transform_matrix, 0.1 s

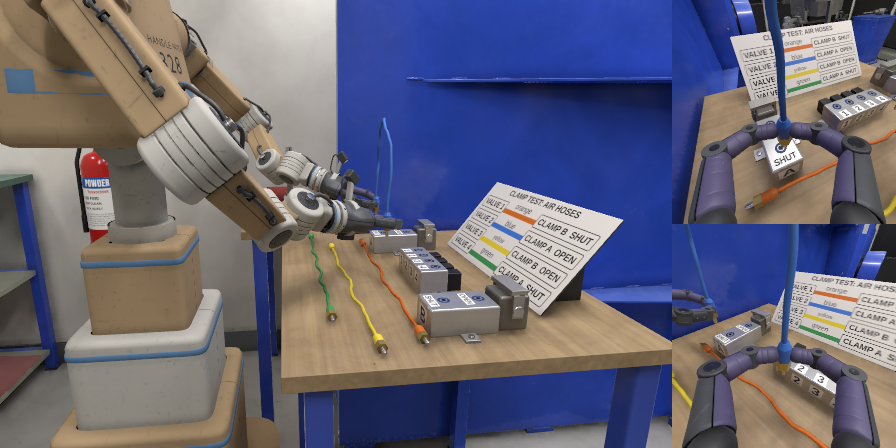R 499 -56 859, 80 57 -21, 58 -82 0, 9, tips 0 -13 129, 0 13 130. L 514 119 858, 87 -35 -35, -38 -93 -2, 9, tips 0 13 129, 0 -12 130. Base. Camera 294 -888 1063, 11 96 -24, 99 -11 -1
right matrix: 0.170 0.578 0.798 0.499 0.118 -0.816 0.565 -0.056 0.978 -0.002 -0.207 0.859; gripper: 0.009; thumb: 0.000 -0.013 0.129; index: 0.000 0.013 0.130
left matrix: 0.315 -0.376 0.872 0.514 -0.146 -0.927 -0.347 0.119 0.938 -0.018 -0.347 0.858; gripper: 0.009; thumb: 0.000 0.013 0.129; index: 0.000 -0.012 0.130
base: 0.000 0.000 0.000

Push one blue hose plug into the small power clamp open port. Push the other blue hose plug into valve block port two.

right matrix: 0.173 0.577 0.798 0.533 0.121 -0.816 0.565 -0.056 0.977 -0.001 -0.211 0.849; gripper: 0.000; thumb: 0.000 -0.002 0.122; index: 0.000 -0.005 0.119
left matrix: 0.324 -0.376 0.868 0.548 -0.147 -0.926 -0.347 0.119 0.935 -0.015 -0.355 0.848; gripper: 0.000; thumb: 0.000 0.001 0.122; index: 0.000 0.006 0.118
